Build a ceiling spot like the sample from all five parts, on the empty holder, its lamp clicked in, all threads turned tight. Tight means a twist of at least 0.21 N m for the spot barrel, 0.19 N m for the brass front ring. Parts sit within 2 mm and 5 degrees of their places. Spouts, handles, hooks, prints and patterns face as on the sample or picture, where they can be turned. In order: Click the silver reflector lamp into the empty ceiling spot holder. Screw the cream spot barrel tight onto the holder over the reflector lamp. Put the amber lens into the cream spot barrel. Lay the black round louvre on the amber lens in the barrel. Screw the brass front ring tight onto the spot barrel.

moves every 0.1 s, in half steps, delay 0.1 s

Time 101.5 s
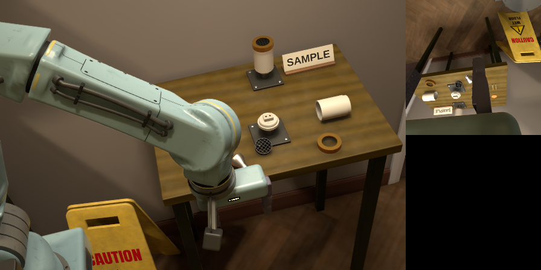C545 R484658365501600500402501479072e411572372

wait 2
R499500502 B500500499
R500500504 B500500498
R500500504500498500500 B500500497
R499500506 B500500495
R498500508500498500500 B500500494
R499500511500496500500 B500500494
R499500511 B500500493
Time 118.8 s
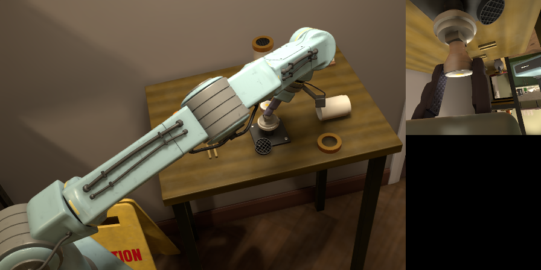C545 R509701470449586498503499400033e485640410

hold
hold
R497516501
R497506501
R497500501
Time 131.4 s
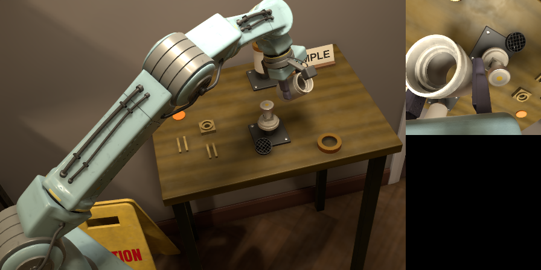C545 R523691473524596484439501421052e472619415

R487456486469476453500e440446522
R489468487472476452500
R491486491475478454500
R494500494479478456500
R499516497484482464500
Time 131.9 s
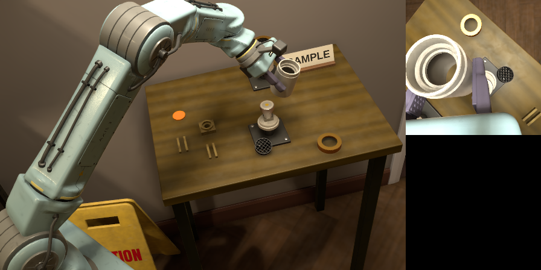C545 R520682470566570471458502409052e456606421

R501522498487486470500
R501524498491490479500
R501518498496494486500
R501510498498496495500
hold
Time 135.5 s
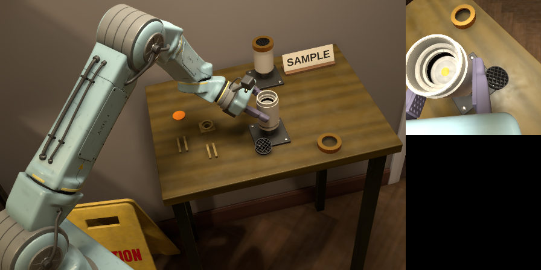C545 R510703468582551473468501405052e450614433

hold
hold
R501500498
R498502492
R494502485501498503500
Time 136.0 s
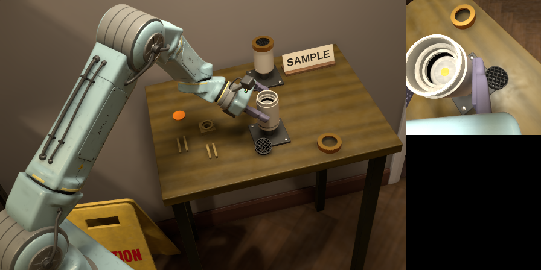C545 R510703468582551473468501405072e451614433

R497498489502498508500
R500496496506498517500
R501494498509496533500
R499494497513494546500
R500494500516492557500
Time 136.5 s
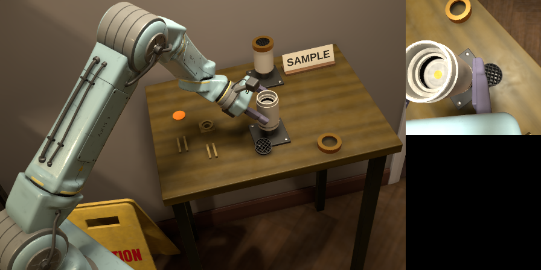C545 R509702466575562477470500405072e454609427

R499496502519490565500e562490409
R499496502518488567500
R497496501516490566500
R496496503515490561500
R499498502510492551500
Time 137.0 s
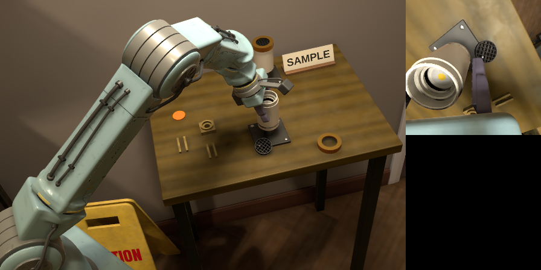C545 R509701466530595493479500402072e469608405

R499498502507494538500
R497500501504496525500
R497500501502498513500
hold
R499500502
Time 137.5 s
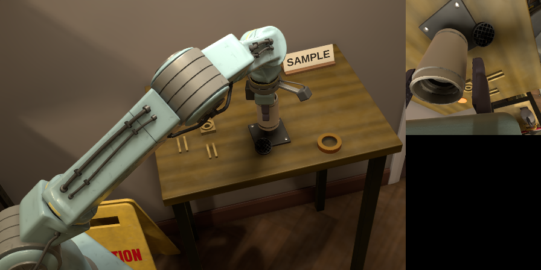C545 R509700466500600500485500401072e477616398

hold
R500500500500500500495
R502500505
R504498509500500500491
R504498509
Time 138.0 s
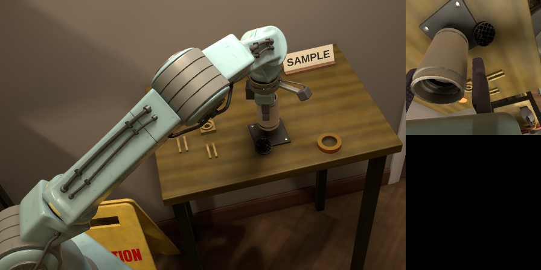C545 R509700466499600500485500401067e478616399

R503500506498500499494
R501500503
R499500502500500500460
R500500500500500500460
R500500500500500500460
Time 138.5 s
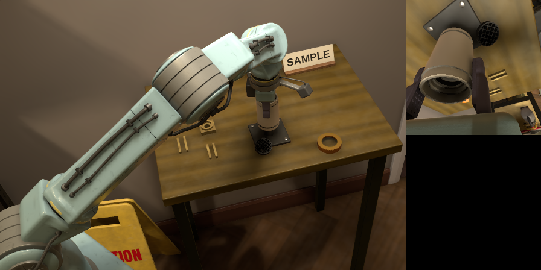C545 R509700468500600499485499401054e477617400

R500500500500500500490
R500500500500506500490
R495500502500526500490e501498498
R489500503500550500500
R485500506501574498500e476478523
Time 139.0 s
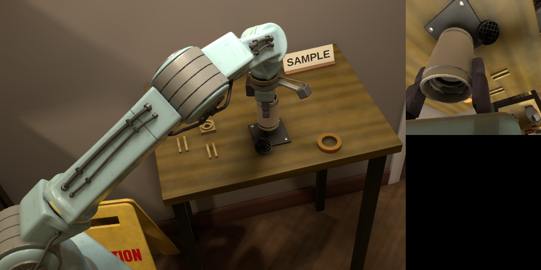C545 R509700468500600500477499403053e477617400

R483500511499592497500
R483500514498602499500
R488500518498602499500
R491500520498604499500
R496500523498606499500
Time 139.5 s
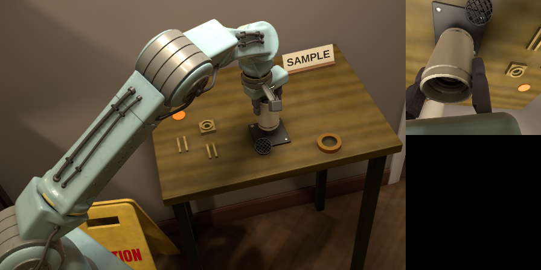C545 R504700471500600500412500452053e471612407

R501500523498612499500
R507500524499612497500
R512500523499612497500
R517500519498612499500e487514532
R523500517496616498500e490516531
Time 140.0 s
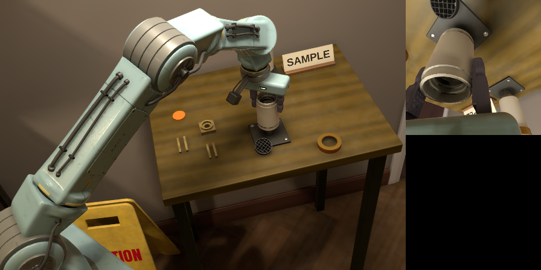C545 R504700478499600501413499550053e465612417

R525500512496612498500
R528500507497614496500
R530500500497614496500
R530500496496614498500
R529500489496614498500
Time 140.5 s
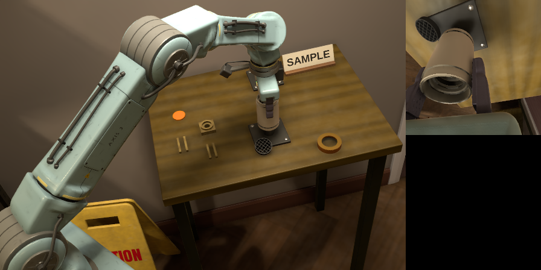C545 R510700481499600501502499600053e462616424

R527500485496612498500
R523500479496614500500
R519500474496614500500e491504511
R513500473496612500500
R507498474497598501500
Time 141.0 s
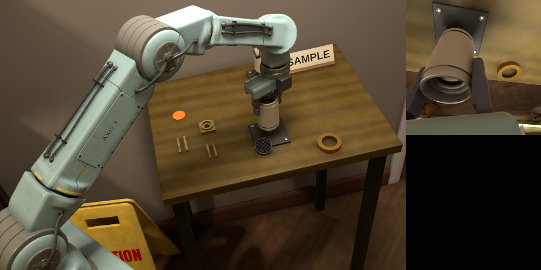C545 R516700478500600501589499546053e459617429

R504498480497576501500
R502498485497550501500
R502498492
R503498495499504502500
hold
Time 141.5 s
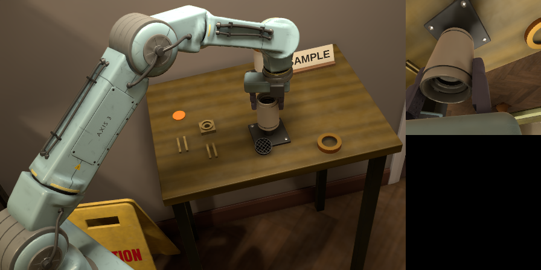C545 R516700474500600500599500487053e456616431

hold
R500500500500500500500
hold
hold
hold
R500500500500500500500
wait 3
R500500500500500500513
hold
hold
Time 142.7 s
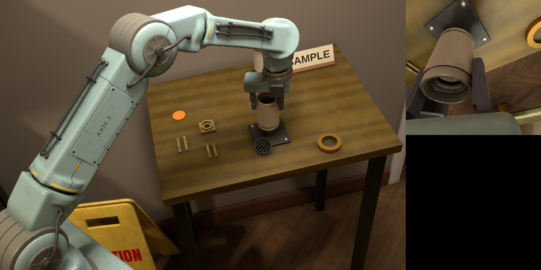C545 R516700474500600500599500486055e456616431

hold
R500500500
R507500499
R512500500499492502500
R509500505499472502500
